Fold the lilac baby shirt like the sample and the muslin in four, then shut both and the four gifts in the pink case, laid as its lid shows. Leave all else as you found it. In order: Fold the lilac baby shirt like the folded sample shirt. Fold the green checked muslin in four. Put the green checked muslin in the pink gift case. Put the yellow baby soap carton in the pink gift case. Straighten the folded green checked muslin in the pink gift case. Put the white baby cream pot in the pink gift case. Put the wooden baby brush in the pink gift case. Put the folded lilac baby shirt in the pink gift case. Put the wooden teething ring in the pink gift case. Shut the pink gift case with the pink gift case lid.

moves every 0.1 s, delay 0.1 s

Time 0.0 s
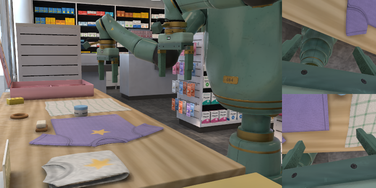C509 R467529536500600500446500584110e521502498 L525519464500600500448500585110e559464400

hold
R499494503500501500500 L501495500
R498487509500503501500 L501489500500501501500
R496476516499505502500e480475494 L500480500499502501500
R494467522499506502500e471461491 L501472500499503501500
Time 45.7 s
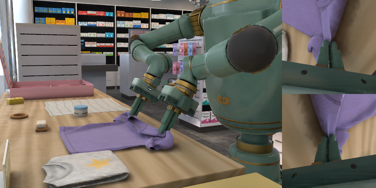C509 R493558504454586480421450466004e497492582 L515558452454587480580550534004e553497393

R502499500500500500540 L501498501500500500540
R502498501500500500522 L502498501
R503497501500500499511 L503497501500500500540
R503496501 L504497501501500499540
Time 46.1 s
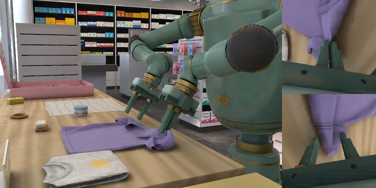C509 R494558504454587480420450466055e497491583 L516558452454587480580550534004e553497393

R504495501501500498500 L504496502502500497540
R506490503503500493500 L506490503503500493540
R508484504505500489500 L508483503504500490513
R506478505506500487500 L508477501505500487500
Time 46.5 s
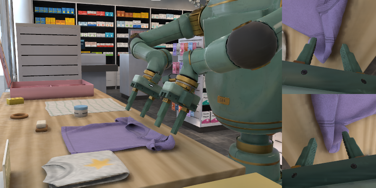C509 R496554506462591484416459464055e496488583 L518554453462591484584541535055e552493391

R503473506506500485500 L507473497506500485500
R498469507506501484500 L503470493507499485500
R494466507506501484500 L500467490507499485500
R492464505506500485500 L498465488506500485500
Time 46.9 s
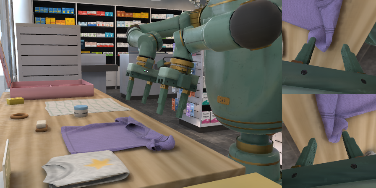C509 R496544508480598492410478462055e495480584 L520543451480597491590522538055e552486388

R490464505506500486500 L497464488506500485500
R490468504504500489500 L497469490505500489500
R491474503503500492500 L496474491503500492500
R495484502502500496500 L498485495
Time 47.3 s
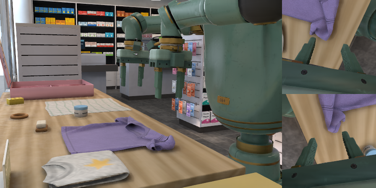C509 R491529510498600499408498461055e494468584 L519529446499600499592502539055e554473383

L499494498
L500499500500500500500
R500500500500500500500
L501500500
L500501500
R500503497501500499500 L499504501501500499500
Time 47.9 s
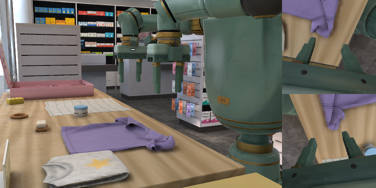C509 R491527511500600500408500461055e494467583 L518527446500600499592500539055e554472383

R500507494501500497500 L497507503501500497500
R500512491502500495500 L494512504502500495500
R499515488502500494503 L491516505503500494500
R499520484503500493500 L489520507503500493500
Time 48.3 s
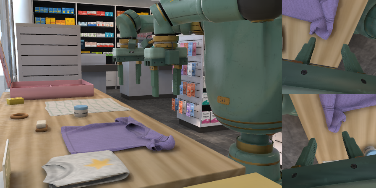C509 R491530508504600502408504461055e492469580 L517530447504600501592496539055e553474384

R499523481504500491500 L488523508504500491503
R499525481504500490500 L487525509504500490500
R499525480503500490500 L487525509504500491500
R499525480503500491500 L487525510504500491500
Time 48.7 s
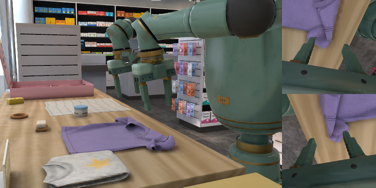C509 R490541500518598508410520461058e488475566 L511541450519598507590480538058e548483393

R499524480504500491503 L487525509504500491500
R499524481504500491500 L487525508504500491500
R499525483503500492500 L489525508504500492500
R501523488502500495500 L494523507503499495500
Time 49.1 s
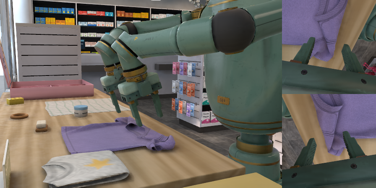C509 R489552492532594514414535463058e487482552 L505552454533594513586465537058e544490404

R504521494501500497500 L499520505501499498500
R505516499 L503516503500500500500
R504512501 L503511502
L502506501
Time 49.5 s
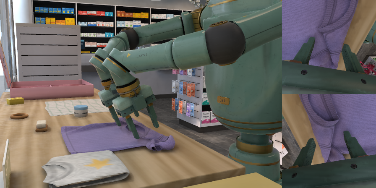C509 R491560489536592516416539464061e488487549 L505560456536592515585461536058e544495407

hold
hold
hold
R502501501 L502500501
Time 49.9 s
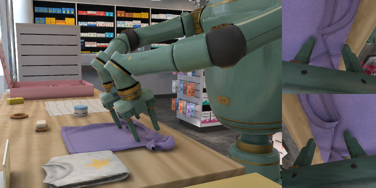C509 R491561489536592515415539464061e488488549 L505561456536592515585461536058e544495407

R504501502 L505501502
R507501503 L508501503
R510500504 L510501504
R511500505 L511501505
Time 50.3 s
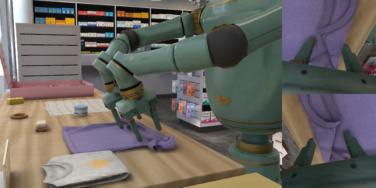C509 R493561491535592515415538463061e488488550 L508561457535592515585462536058e545496406

R512500505 L513501505
R513500505 L514501505
R514500506 L514501506
R514500506 L514501506
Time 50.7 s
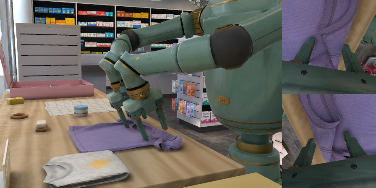C509 R498561492535592515415538463061e488488553 L512561459535593515585462536058e546496404

R514500506 L514500506e505506496
R513500505 L514500505e505506497
R511500505 L512501505e503503497
R507500503 L508501503
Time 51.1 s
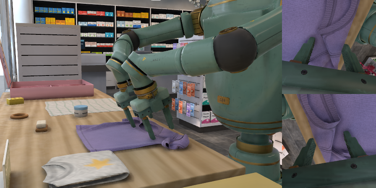C509 R504561495535592515415538463061e488488556 L518561461535592515585462536058e548498402

hold
hold
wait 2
R500499500 L500499500
R500498500 L500498500
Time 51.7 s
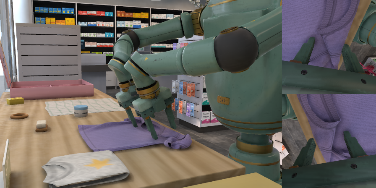C509 R504561495535592515415539464061e488488557 L518561462535592515585462536058e548497401

R501498500 L501498501
R503499501 L503499501
R506499502 L506499502
R508500504 L508500503
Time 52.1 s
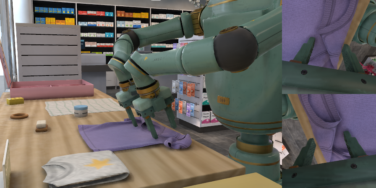C509 R505561495536592515415539463061e488488557 L519560462536592515585461536058e548497401

R510500504 L510500505
R511500505 L511500505
R512499505 L512499505
R511499505 L512499505
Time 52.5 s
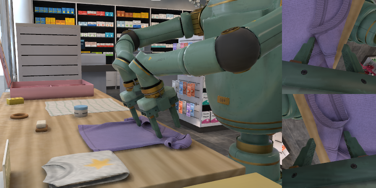C509 R509561497536592515415539464061e489488559 L523560464536592515585462536058e549498400

R511500504 L511500505
R511500504 L511500504
R511500504 L510500504
R510500504 L509500504
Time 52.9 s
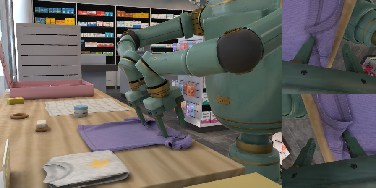C509 R513561499535592515415539463061e489488560 L527560465536592515585462536058e549498399

L506500503
hold
hold
hold
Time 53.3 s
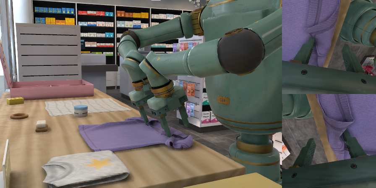C509 R515561500536592515415539464061e489488561 L529560467536592515585461536058e550498399

R501499501
hold
R502500501 L502499501
R505500502 L505499502
R508499503 L508499503
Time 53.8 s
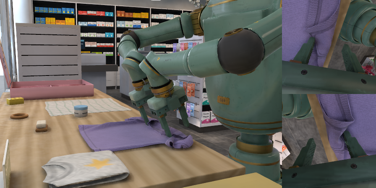C509 R516561500536592515415539463061e489488562 L530560467536592515585461536058e550498399

R511499504 L511500504
R513500505 L513500505
R513500506 L513500506
R513500506 L513499506
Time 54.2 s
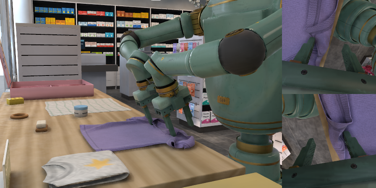C509 R520561502535592515415539463061e490489563 L534560469536592515585461536058e550499398

R514500506 L513499506
R514500505 L514500505
R514500505 L514500505
R514500506 L514500506
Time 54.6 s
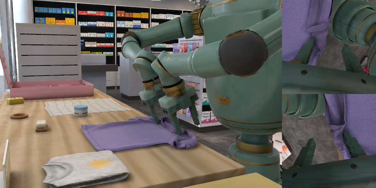C509 R526561504536592515415539463061e490489565 L540560471536592515585461536058e551500398

R513500506 L513500506
R513500505 L513500506
R513500505 L513500505
R512500505 L512500505e503505501
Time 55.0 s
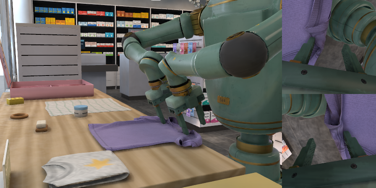C509 R531561507535592515415538463061e491490566 L545560473536592515585461536058e551500398

R512499505 L511499505
R508499504 L508499504
R504499502 L505499502
hold
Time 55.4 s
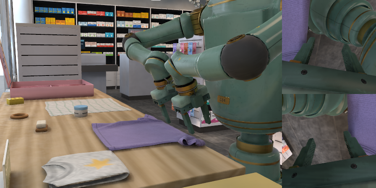C509 R535560509536592515415539463061e491490566 L549560475536592515585461536058e552502398

hold
hold
L500500500
hold
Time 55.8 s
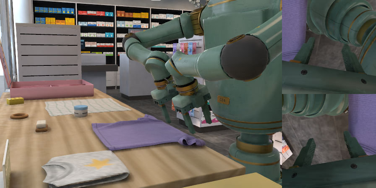C509 R535560509536592515415539463061e491490566 L549560475536592515585461536058e552502398

R500500499
L500500500
hold
hold
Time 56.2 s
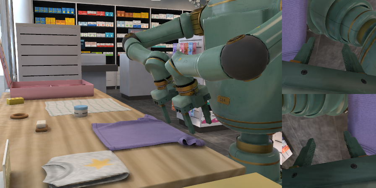C509 R535560508536592515415539463061e491490566 L549560475536592515585461536058e552502398

hold
hold
hold
hold
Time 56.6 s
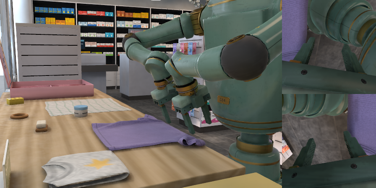C509 R535560508536592515415539463061e491490566 L549560475536592515585461536058e552502398

hold
hold
hold
hold
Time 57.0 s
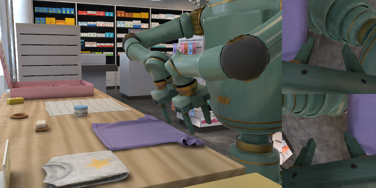C509 R535560508536592515415539463061e491490566 L549560475536592515585461536058e552502398

hold
hold
hold
hold
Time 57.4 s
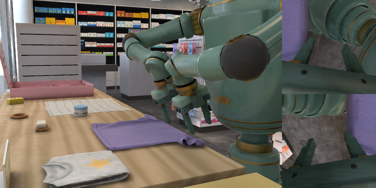C509 R535560508536592515415539463061e491490566 L549560475536592515585461536058e552502398

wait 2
R496492500501503502496 L496492498498497501500
R489483499501507504491 L491483495497493502493
R482473498501511507500 L485473491495489504500
R478468498502514508496 L482468488493486504493
